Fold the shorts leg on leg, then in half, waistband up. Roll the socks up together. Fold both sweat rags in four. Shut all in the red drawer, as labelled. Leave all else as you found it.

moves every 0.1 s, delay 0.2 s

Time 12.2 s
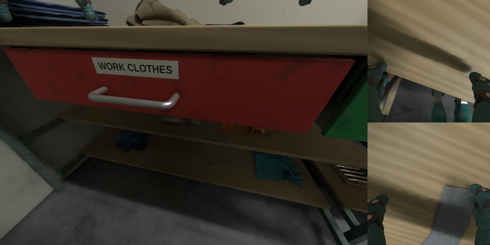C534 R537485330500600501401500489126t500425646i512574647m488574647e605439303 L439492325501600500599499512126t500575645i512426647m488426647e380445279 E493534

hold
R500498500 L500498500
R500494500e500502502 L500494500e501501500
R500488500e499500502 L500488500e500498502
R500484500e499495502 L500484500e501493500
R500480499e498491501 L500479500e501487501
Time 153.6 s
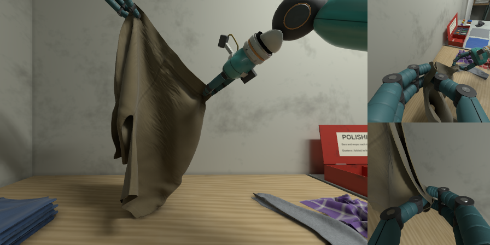C500 R519476354447538576561454565000t500493646i512504646m488505648e608485275 L461418352572547551548519414000t500506646i512495646m488495648e407441268 E500500

R506482513503500489500 L491509515500496496500
R505482514502499490500 L491510515500496496500
R505481515502499490500 L491511515500496495500
R505481515502499490500 L491512516499496495500
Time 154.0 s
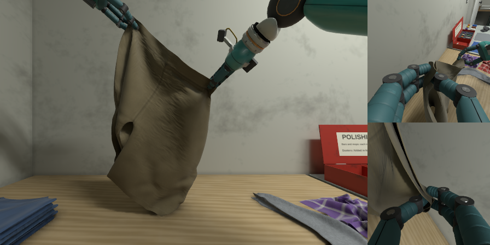C500 R523468360455542578551440562000t500493646i512504646m488505648e604475277 L456423360572543555554516417000t500506646i512495646m488495648e406445270 E500500

R504481516502499490500 L491512517499496495500
R504480516503499489500 L492512517499496495500
R504480517503499489500 L492514516500496496500
R503480517503499490500 L492514516500496496500
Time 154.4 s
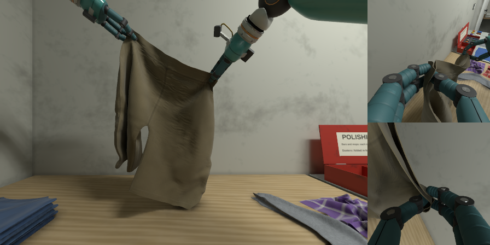C500 R525461366459546579542433561000t500493646i512504646m488505648e600470279 L453428366571539558559511420000t500506646i512495646m488495648e406448271 E500500

R502479517503500490500 L491514517499496495500
R502479518502500490500 L492515518499496495500
R502478519502499490500 L492516518500496495500
R501479518503499490500 L492516517500496495500
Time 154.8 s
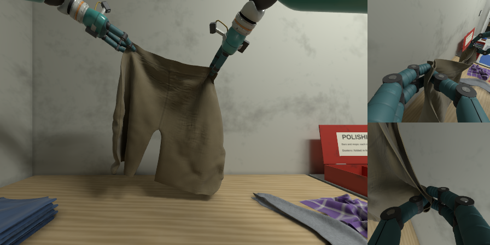C500 R526452374466549580530424558000t500493646i512504646m488505648e592462282 L449434373571535562564506424000t500506646i512495646m488495648e406453273 E500500

R501483515503500491500 L493513514499497496500
R501487511502500494500 L495509510499498498500
R501492505501500497500 L499504504500499499500
hold
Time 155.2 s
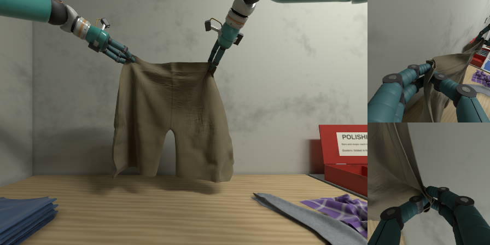C500 R527444382472551582518419556000t500494646i512504646m488505648e581455283 L445441381569530565568501427000t500506646i512496646m488495648e408457276 E500500

hold
R500500500 L499499500
hold
hold
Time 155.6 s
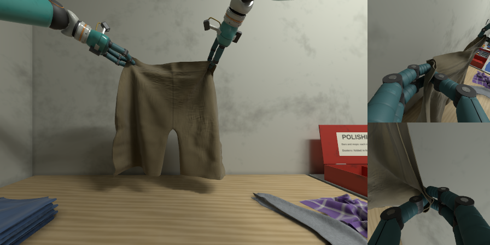C500 R527442383473551582516418555000t500494646i512504646m488505648e578453284 L445442382569529566569500428000t500506646i512496646m488495648e408457276 E500500

hold
hold
hold
hold
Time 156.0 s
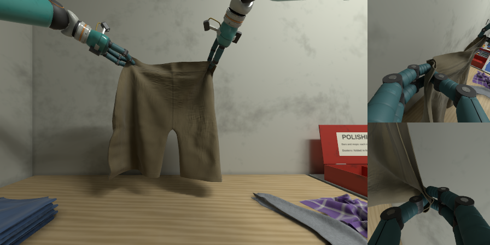C500 R527442383473551582516418555000t500494646i512504646m488505648e578453284 L445442382569529566569500428000t500506646i512496646m488495648e409457276 E500500

hold
hold
hold
hold
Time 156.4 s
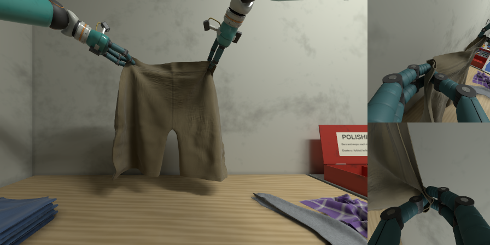C500 R527442383473551582516418555000t500494646i512504646m488505648e578453284 L445442382569529566569500428000t500506646i512496646m488495648e409457276 E500500

hold
hold
hold
hold
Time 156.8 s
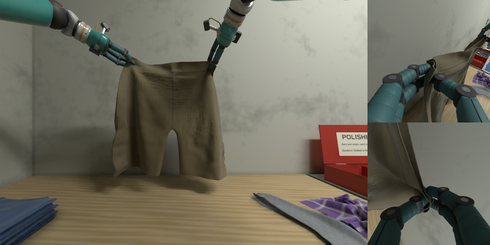C500 R527442383473551582516418555000t500494646i512504646m488505648e578453284 L445442382569529566569500428000t500506646i512496646m488495648e409457276 E500500

hold
hold
hold
hold
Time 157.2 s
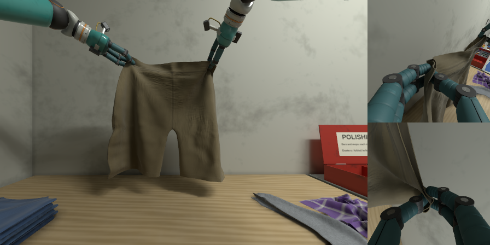C500 R527442383473551582516418555000t500494646i512504646m488505648e578453284 L445442382569529566569500428000t500506646i512496646m488495648e409457276 E500500

hold
hold
hold
hold
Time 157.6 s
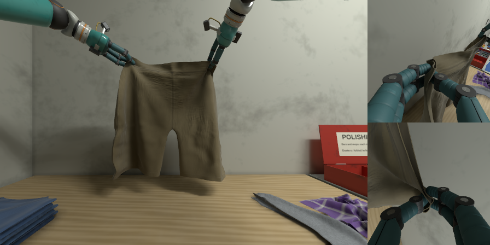C500 R527442383473551582516418555000t500494646i512504646m488505648e578453284 L445442382569529566569500428000t500506646i512496646m488495648e409457276 E500500

hold
hold
hold
hold
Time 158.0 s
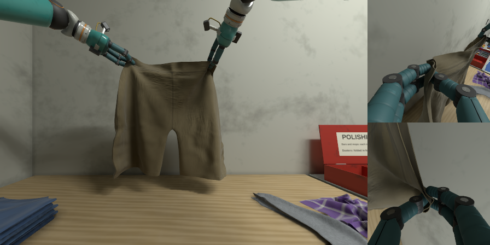C500 R527442383473551582516418555000t500494646i512504646m488505648e578453284 L445442382569529566569500428000t500506646i512496646m488495648e409457276 E500500

hold
hold
hold
hold
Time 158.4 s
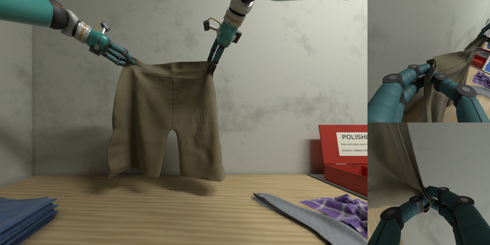C500 R527442383473551582516418555000t500494646i512504646m488505648e578453284 L445442382569529566569500428000t500506646i512496646m488495648e409457276 E500500

hold
hold
hold
hold
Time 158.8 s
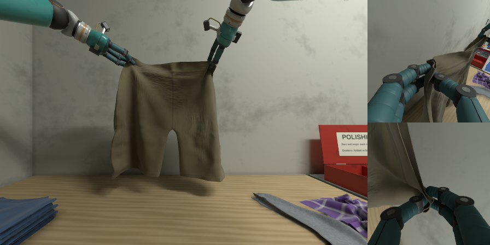C500 R527442383473551582516418555000t500494646i512504646m488505648e578453284 L445442382569529566569500428000t500506646i512496646m488495648e409457276 E500500

hold
hold
hold
hold
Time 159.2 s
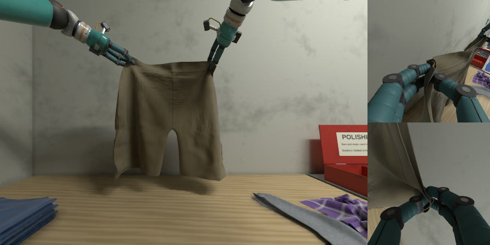C500 R527442383473551582516418555000t500494646i512504646m488505648e578453284 L445442382569529566569500428000t500506646i512496646m488495648e409457276 E500500

hold
hold
hold
hold
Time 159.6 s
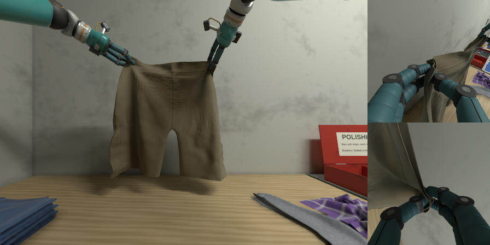C500 R527442383473551582516418555000t500494646i512504646m488505648e578453284 L445442382569529566569500428000t500506646i512496646m488495648e409457276 E500500

hold
hold
hold
hold
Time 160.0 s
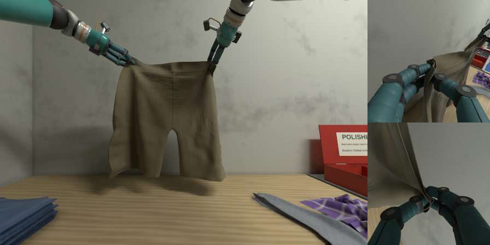C500 R527442383473551582516418555000t500494646i512504646m488505648e578453284 L445442382569529566569500428000t500506646i512496646m488495648e409457276 E500500

hold
hold
hold
hold
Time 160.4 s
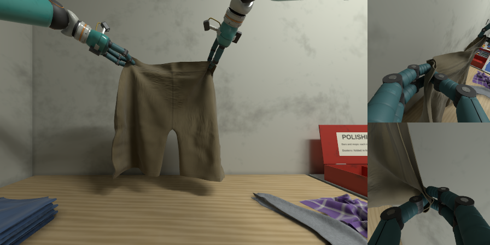C500 R527442383473551582516418555000t500494646i512504646m488505648e578453284 L445442382569529566569500428000t500506646i512496646m488495648e409457276 E500500

hold
hold
hold
hold
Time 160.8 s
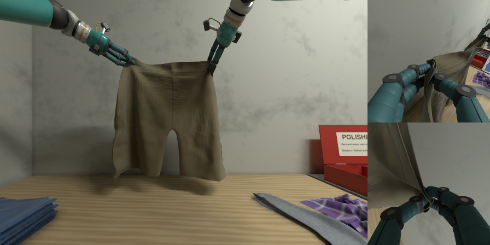C500 R527442383473551582516418555000t500494646i512504646m488505648e578453284 L445442382569529566569500428000t500506646i512496646m488495648e409457276 E500500

hold
hold
hold
hold
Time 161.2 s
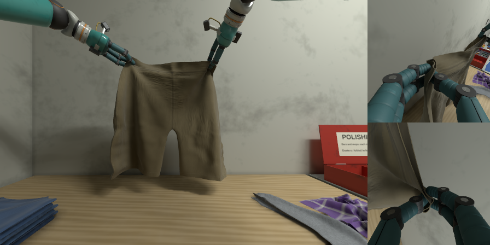C500 R527442383473551582516418555000t500494646i512504646m488505648e578453284 L445442382569529566569500428000t500506646i512496646m488495648e409457276 E500500

hold
hold
hold
hold
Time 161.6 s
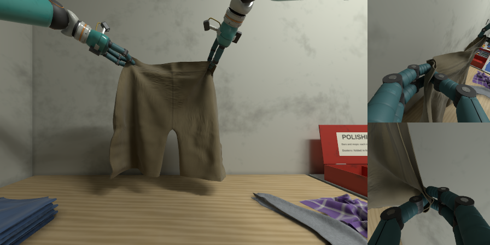C500 R527442383473551582516418555000t500494646i512504646m488505648e578453284 L445442382569529566569500428000t500506646i512496646m488495648e409457276 E500500

hold
hold
hold
hold
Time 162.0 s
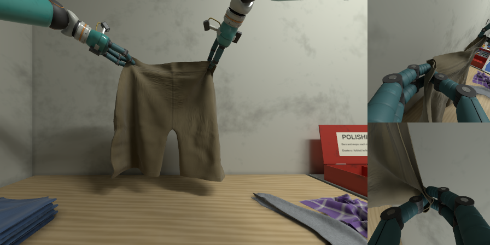C500 R527442383473551582516418555000t500494646i512504646m488505648e578453284 L445442382569529566569500428000t500506646i512496646m488495648e409457276 E500500

hold
hold
hold
hold
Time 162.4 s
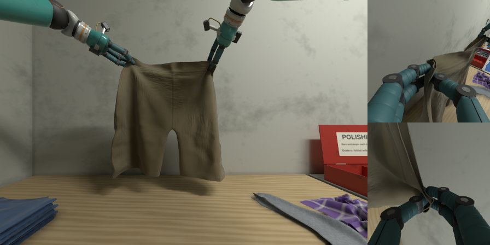C500 R527442383473551582516418555000t500494646i512504646m488505648e578453284 L445442382569529566569500428000t500506646i512496646m488495648e409457276 E500500

hold
hold
hold
hold
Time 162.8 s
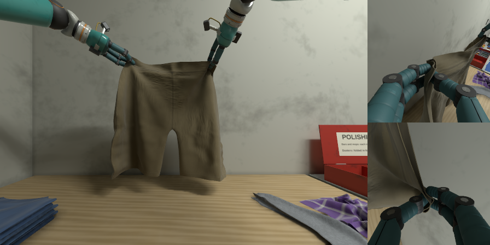C500 R527442383473551582516418555000t500494646i512504646m488505648e578453284 L445442382569529566569500428000t500506646i512496646m488495648e409457276 E500500

hold
R500501503 L499501503
R500503506501500499500 L498504506501500501500
R500506509502499498500 L498507508501500502500
R500508510503499497500 L497509509502499502500
R500509508504500497500 L497510509502499502500
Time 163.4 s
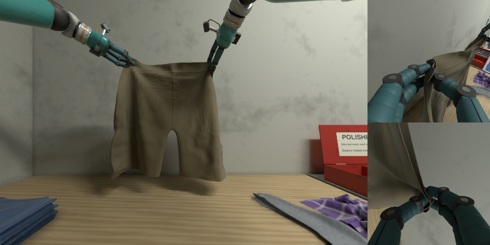C500 R527443385474550582515418555000t500494646i512504646m488505648e577453284 L445443383569529566569501428000t500506646i512496646m488495648e411457277 E500500

R500510506503500497500 L496511508501500502500
R500511505503499497500 L497510505501500502500
R500511503503499497500e506505500 L499510503502500502500
R500511501501500498500e506503500 L498513501501500502500
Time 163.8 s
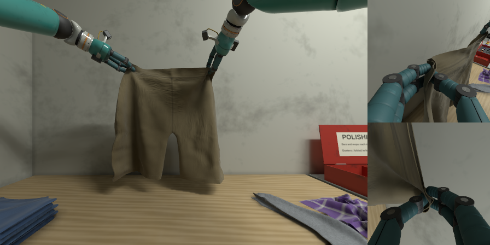C500 R526447388475548584511415551000t500494646i512504646m488505648e577456285 L443447387568530567569504428000t500506646i512496646m488495648e417456279 E500500

R500512498498500498500 L498512499501502502500
R501513496497500499500 L498514495500503502500
R502513493496500499500 L500514492500504502500
R501514489495500499500 L499515490500504502500
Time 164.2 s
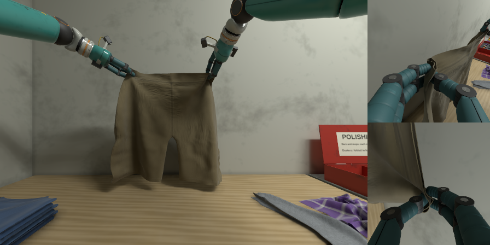C500 R526452389476548585508414550000t500494646i512504646m488505648e579458285 L442452388568531567568508427000t500506646i512496646m488495648e413460279 E500500

R500515487495500500500 L500515487500505502500
R500516485495500500500 L499516485500505502500
R500517483494500499500 L500517484500504502500
R500516482494500499500 L500517482500504502500
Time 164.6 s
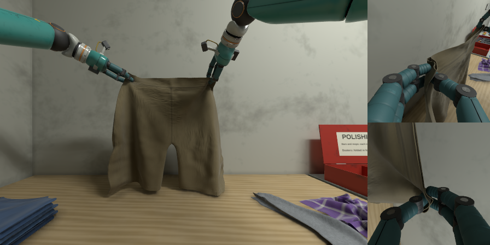C500 R527458385477553582507417556000t500494646i512504646m488505648e582460285 L443459383571533562563510423000t500506646i512496646m488495648e406466277 E500500

R500517482495500500500 L499517481500505502500
R500518481495500500500 L499518481500505502500
R500518481495500500500 L500518482500505502500
R501518482494500499500 L500518482499504502500
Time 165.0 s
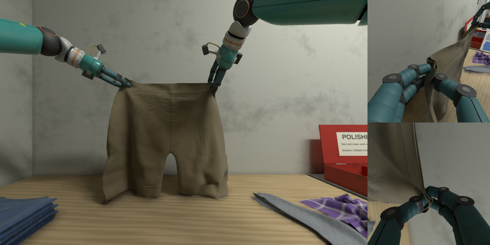C500 R527466377478559577507422562000t500494646i512504646m488505648e587463284 L443466376574535558558512419000t500506646i512496646m488495648e396472272 E500500

R500517482494500499500 L499518482500504502500e484506488
R500517483495500499500 L499517483501504502500
R500518483496500500500e511503495 L499518484500504502500
R500519484496500500500 L500518484500504502500
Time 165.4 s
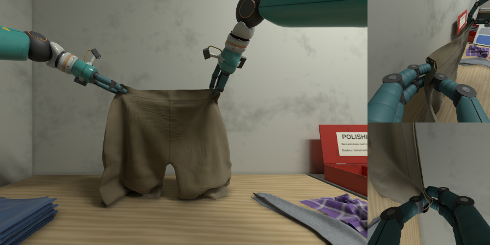C500 R527474369479566572506427568000t500494646i512504646m488505648e592465283 L443474368576538553552513416000t500506646i512496646m488494648e389477267 E500500

R501518484496500499500 L500518483501504502500
R500518483497500499500 L500518483502504502500
R500518482497500499500 L499518483501504502500
R500518482496500499500 L499518482501504502500
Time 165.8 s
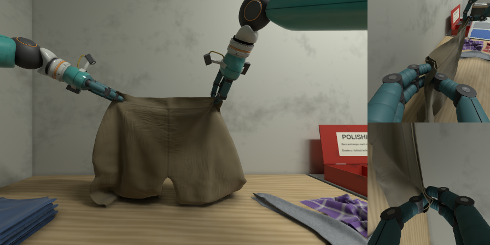C500 R527482362479570569505431572000t500494646i512504646m488505648e596467281 L443483361578539549547515413000t500505646i512496646m488494648e383481262 E500500

R500518482496500500500 L500519482501504503500
R500519482496500500500 L500520482501504503500
R501518482496500499500 L500519482501504502500
R500519482496500499500 L500519482501504502500
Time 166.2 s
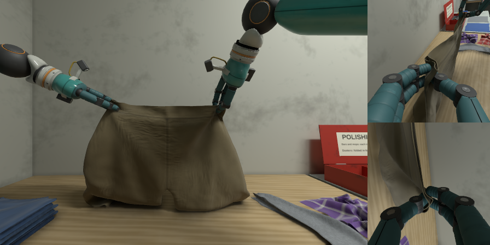C500 R527491354480573565505434575000t500494646i512504646m488505648e600471280 L443491353579541545542518411000t500505646i512496646m488494648e378485256 E500500

R500519481497500499500 L499519482501503502500
R500519481497500499500 L500520481501504502500
R501519481496500500500 L500520480502504502500
R500520481496500500500 L500520481501504502500
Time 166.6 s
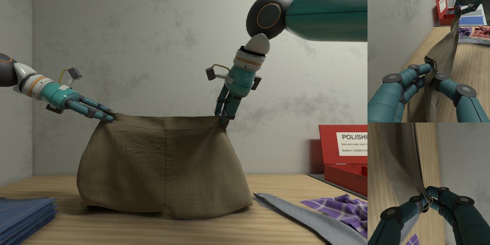C500 R527499346481576562504438578000t500494646i512504646m488505648e603474278 L443500345580543542537521409000t500505646i512496646m488494648e374488250 E500500

R500520480496500499500e506504496 L499520481501504502500
R500520480496500499500e506503496 L499520480501504502500
R500520480496500500500 L500520479501503502500
R500522479496500499500 L500521479501503502500
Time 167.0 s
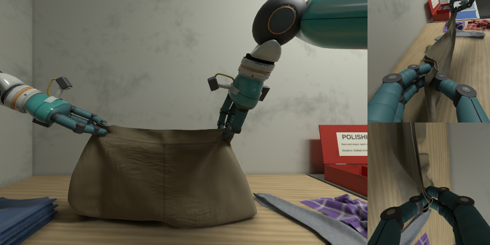C500 R528508338482580558504442581000t500494646i512504646m488505648e606476277 L444508336581544538531524408000t500505646i512496646m488494648e371491244 E500500

R500520479496500499500 L500520480501504503500
R500521479496500499500 L500521480501504503500
R501520480497500500500 L499521480501504502500e496516486
R501517483497500500500 L499517483501503501500e498520488
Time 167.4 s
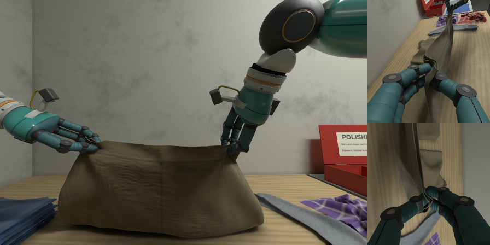C500 R528517329483583553503447584000t500494646i512504646m488505648e608480275 L444518327581547535525526407000t500505646i512496646m488494648e368493238 E500500

R500511488 L500512487501502501500e498512491
R500505494 L500506494
R500502498
hold
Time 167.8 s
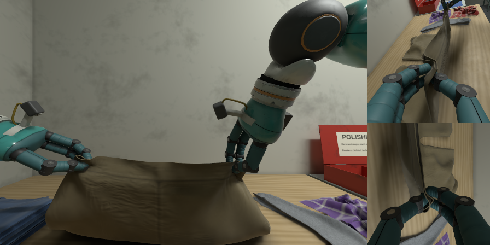C500 R528524321484585550503450586000t500494646i512504646m488505648e609483274 L444525320582548533521528406000t500505646i512496646m488494648e367498232 E500500

R500500500
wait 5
E503514
E507542
E513574
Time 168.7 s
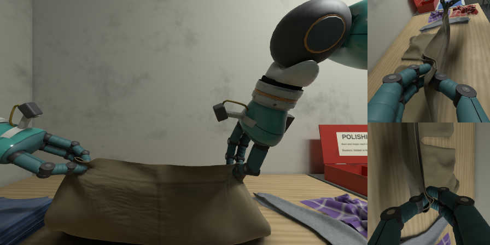C500 R528525321484585550503450586000t500494646i512504646m488505648e610483274 L444525320582548532521528406000t500505646i512496646m488494648e367499232 E500500

E516595
E516597
E513578
hold
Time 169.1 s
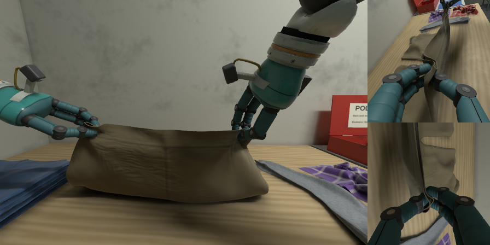C512 R536517320487585551509450586000t500494646i512504646m488505648e615475268 L452517324583548527515528405000t500505646i512496646m488494648e370490241 E502514

hold
hold
hold
hold
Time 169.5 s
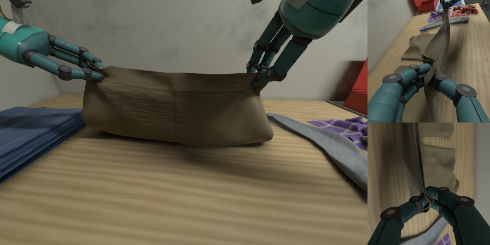C530 R539507315490585552514450585000t500494646i512504646m488505648e614465259 L455507323585548522509528405000t500505646i512496646m488494648e368481246 E505530

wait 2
R500504496499500500500 L499504496500501501500
R499509491498500500500 L499509491500501502500e499506494
R499515486497500500500 L498515486501501503500e498510490
R499518483497500500500 L498518483501501503500
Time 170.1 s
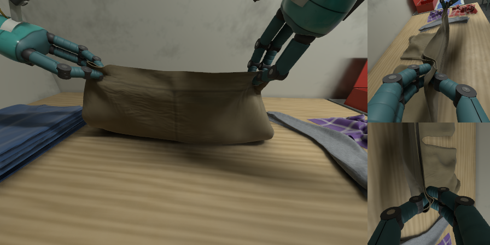C530 R539509313490586550514451586000t500494646i512504646m488505648e615466258 L455509322584549521508528404000t500505646i512496646m488494648e368481245 E505530

R499521482496500500500 L498521482500502503500
R498519483496499500500 L498519483501502504500
R499519483496499500500 L498519482501502504500
R499518482497500500500 L498518482501501503500e496504488
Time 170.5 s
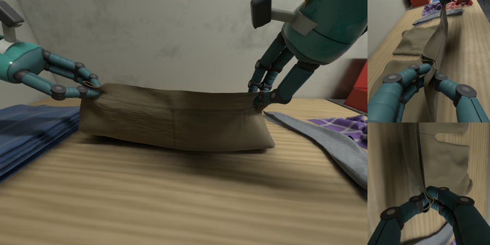C530 R538516307490588547514455588000t500494646i512504646m488505648e615469257 L455517315583552520505530405000t500505646i512496646m488494648e366484241 E505530

R499518482497500500500e502507498 L498517483501501503500e497508488
R498517483496500500500 L498517483500502504500e498506489
R499515484496500500500 L498515483500502504500e497500490
R499516483496500500500 L498516483501502504500e497498491
